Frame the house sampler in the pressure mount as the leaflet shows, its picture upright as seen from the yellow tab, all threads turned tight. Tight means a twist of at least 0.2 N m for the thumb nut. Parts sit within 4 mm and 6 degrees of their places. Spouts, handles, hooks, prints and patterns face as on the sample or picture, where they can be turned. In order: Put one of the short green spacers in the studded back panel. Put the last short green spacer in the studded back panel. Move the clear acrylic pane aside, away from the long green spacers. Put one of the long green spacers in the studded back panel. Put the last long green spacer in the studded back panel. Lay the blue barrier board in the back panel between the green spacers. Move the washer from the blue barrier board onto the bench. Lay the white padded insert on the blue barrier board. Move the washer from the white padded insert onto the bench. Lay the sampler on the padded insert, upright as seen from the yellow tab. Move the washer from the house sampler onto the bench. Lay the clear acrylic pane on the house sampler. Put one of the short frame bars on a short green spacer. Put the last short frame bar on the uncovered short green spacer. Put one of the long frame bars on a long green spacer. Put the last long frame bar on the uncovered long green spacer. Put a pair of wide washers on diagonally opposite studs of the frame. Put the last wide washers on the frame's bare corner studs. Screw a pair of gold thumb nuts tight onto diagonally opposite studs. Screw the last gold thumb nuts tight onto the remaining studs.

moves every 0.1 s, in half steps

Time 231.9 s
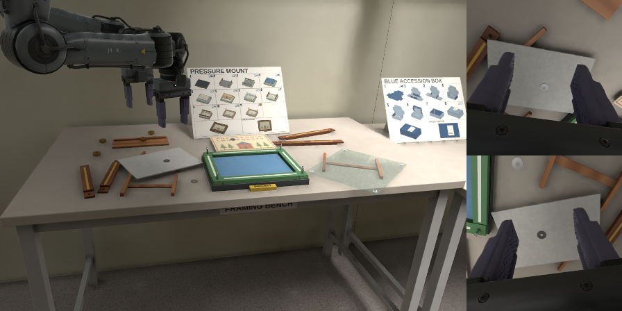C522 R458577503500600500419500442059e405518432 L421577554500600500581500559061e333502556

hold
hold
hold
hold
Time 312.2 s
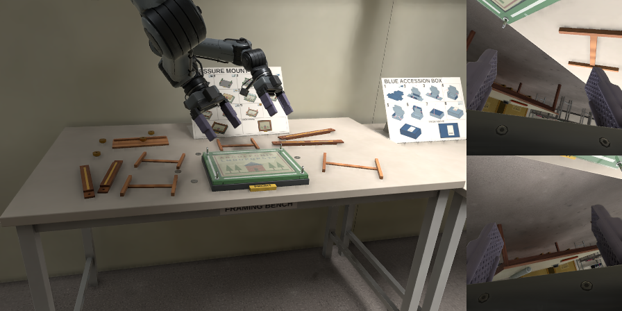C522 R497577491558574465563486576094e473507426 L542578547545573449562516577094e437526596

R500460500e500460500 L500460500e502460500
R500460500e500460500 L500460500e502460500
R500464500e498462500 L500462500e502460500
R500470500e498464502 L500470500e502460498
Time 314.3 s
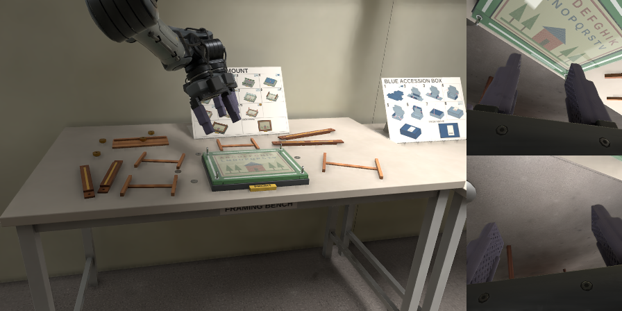C522 R495571479543586474565490575094e452499409 L496578531529587460572507569048e407514598

R496512466508498513500 L404522467513510506500
R498510468508498513500 L404522467511510506500
R498510468506498513500 L403520469511510506500
R498510468508500513500 L403520469513508506500
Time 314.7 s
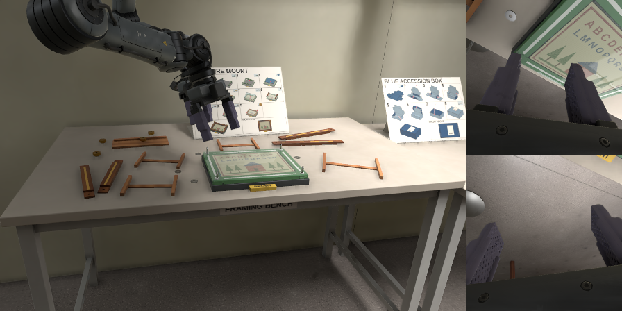C522 R494574472534592480565492576094e431505407 L474582523522592467577505564048e399512601

R498510466508500513500 L403520469513508506500
R497510464506500513500 L403522469513510506500
R500510465506500513500 L407522468511510506500
R500510465508500513500 L407520468511508506500
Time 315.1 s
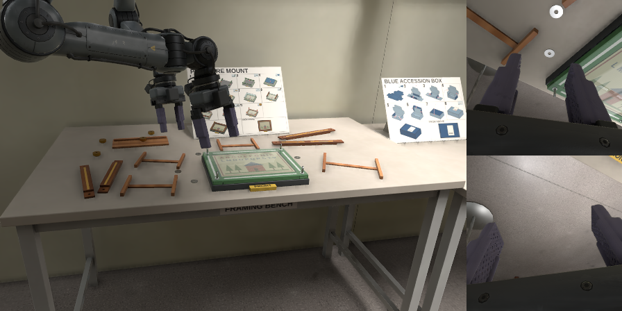C522 R494576464524596486565495576094e409511418 L452587516516595475581502559048e399511605

R497510464508500513500 L403520469513508506500
R495510464506498513500 L403520469513510506500
R497510464506498513500 L405520469513510506500
R498510466507500515500 L402520467512508508500
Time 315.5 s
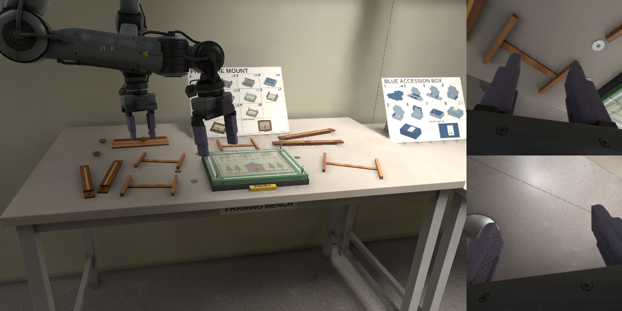C522 R493579457514599493564497576094e399514436 L431592509510598484585500553048e405513602

R496508468506500513500 L402520467512508508500
R497508472506500511500 L403518469513510506500
R497506474506500511500 L405518469513510506500
R498504480503500508500 L407520468511508506500
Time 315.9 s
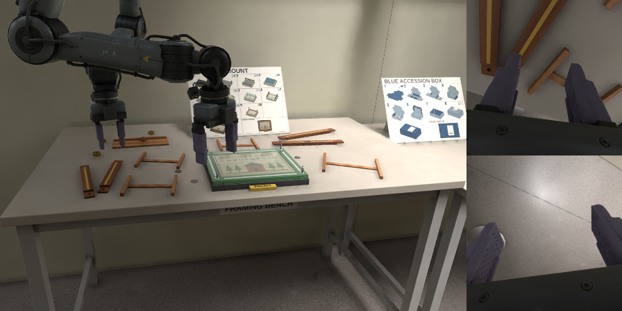C522 R492581450504600498564499577094e400516450 L409596502504600493588499547048e408516590

R497504484503500506500 L409518470511508506500
R498504488503500506500 L427512477509508506500
R501502494 L454508484507504505500
R502500498 L479504494
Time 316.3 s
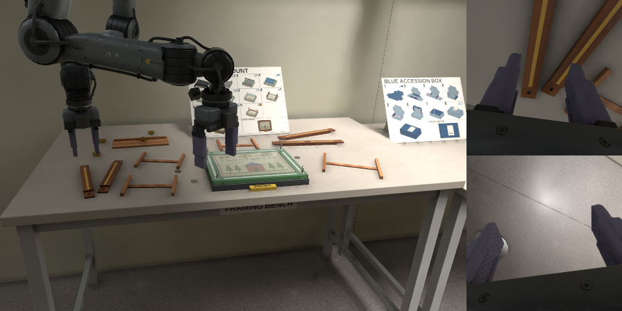C522 R492582448500600500564500577094e402516453 L394599497501600499591500542048e404517579

L491500498
L498500502500502500500
hold
hold
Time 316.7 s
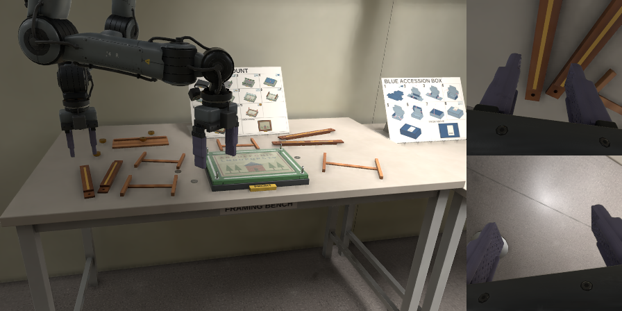C522 R492582447500600500564500577094e402516453 L392600496500600500591500542048e404517579

L500518498
L500538498
L500558498
L500570498
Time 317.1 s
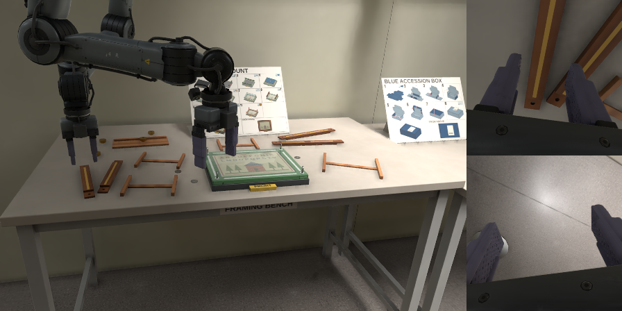C522 R492582447500600500564500576094e402516453 L392608496500600500591500542048e400517576

L498564500
L498550500
L500534500498500500500
L500520500
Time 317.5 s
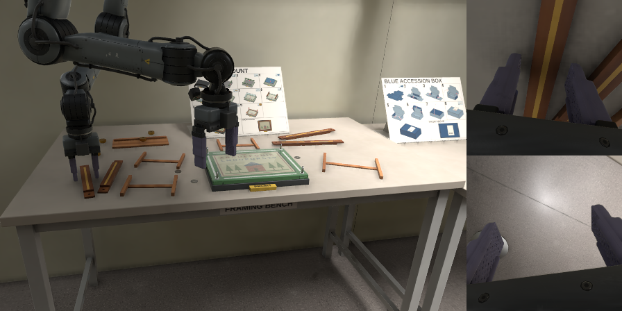C522 R492582447500600500564500576094e402516453 L392619496500600500591500542048e398516571

L498510502
hold
hold
L502500500500500500460
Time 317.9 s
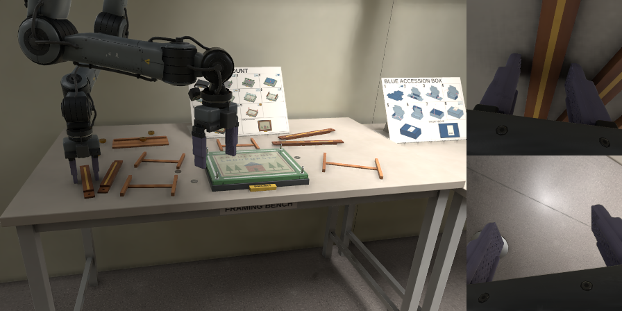C522 R492582447500600500564500576094e402516453 L392621496500600499591500542048e397516570

L502500500500500500460
L500500500500500500460
hold
L500500500500500500465
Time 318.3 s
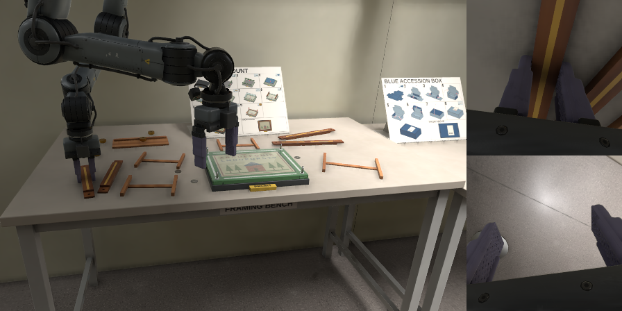C522 R492582447500600500564500576094e402516453 L392621496500600499591500542027e397516570

hold
hold
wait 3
R486504511500504502460 L500482500
R467508522500508502460 L500462500
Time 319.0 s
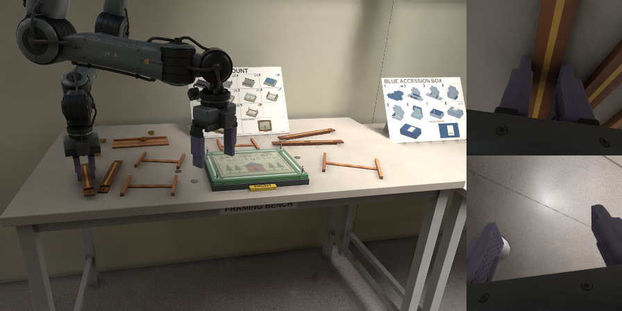C522 R490582449500600500566500575094e401516453 L392618496500600499591500542027e398516571

R448512536500512500460 L500438502
R433514547500518500500 L507420507
R426516552500520500460 L529428527
R425516555500520500470 L553448547
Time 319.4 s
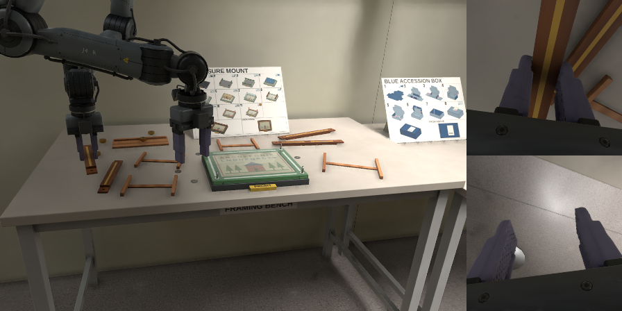C522 R474585459500600500576500565056e388512448 L396602500500600499591500542027e402517581

R425516555500520500500 L570472558
R423518555500520500500 L575490564
R423518555502520500500 L577498565
R425518555502520500500 L577500565
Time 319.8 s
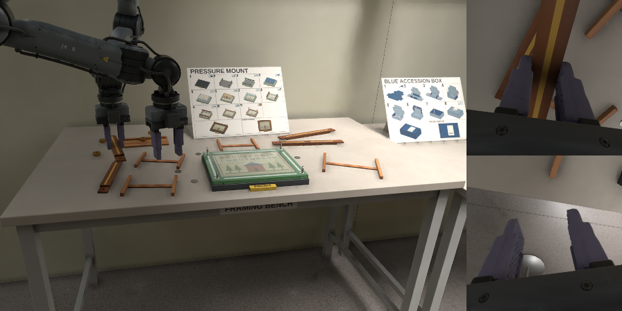C522 R459589470500600500584500554047e380507436 L411600512500600499591501542027e404515596

R425516555500520500500e500484443 L577502565
R424516553500520500500e509488448 L575502566
R424518553500520500500 L575500564
R423516557500520500500 L575500566
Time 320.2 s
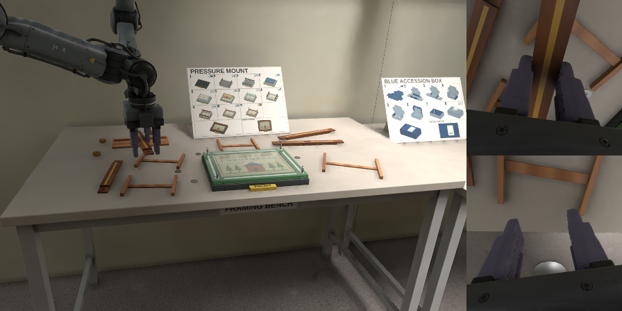C522 R440593483500600500592500538047e381505425 L430600529500600499591501542027e399510605

R423516555500520500500 L577500565
R422516553500520502500 L577500563
R423516555500520502500 L575500564
R425516555502520500500 L575500566
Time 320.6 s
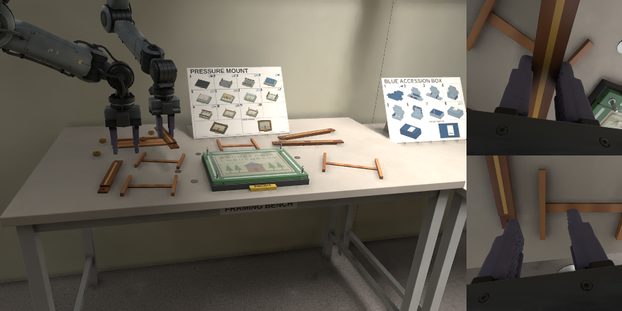C522 R423597495500600500597500523047e382506428 L446600543500600499591501541027e391508605

R426516552500518500500 L575500566
R430514550500518500500e481500542 L570500560502498500500
R448512540500514500500e483500532 L556500549
R464508525500508500500 L538498532
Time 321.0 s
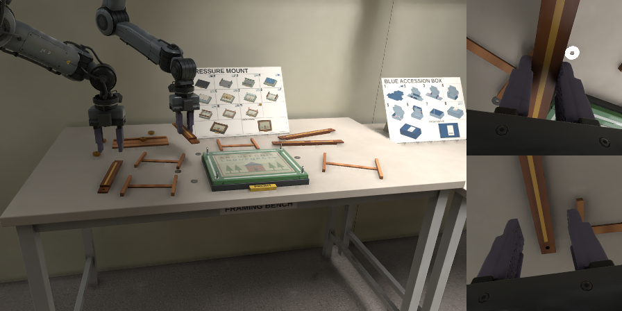C522 R409600505500600500599500511047e377506436 L460600555500600500591500542027e390510599

R482504511500504500500 L519500515
hold
hold
hold
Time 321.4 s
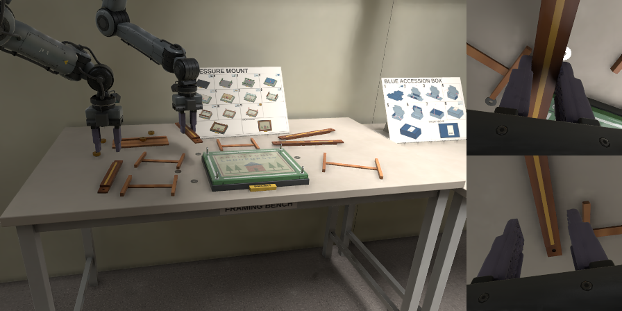C522 R407600506500600500599500510047e376505438 L461600556500600500591500542027e390511599

R500518500
R500540500
R500560502
R500572502
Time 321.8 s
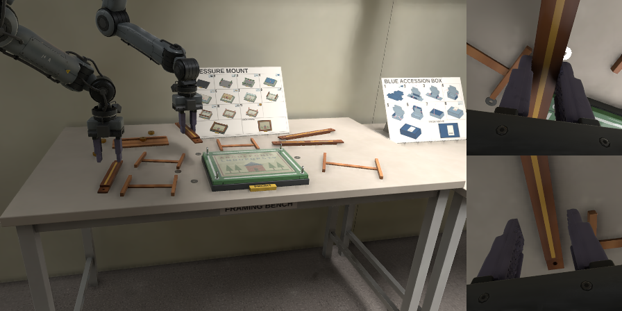C522 R407608506500600500599500510047e376506441 L461600556500600500591500542027e390511599

R500568500e513510524
R500554500e516510519
R500536500
R500522500
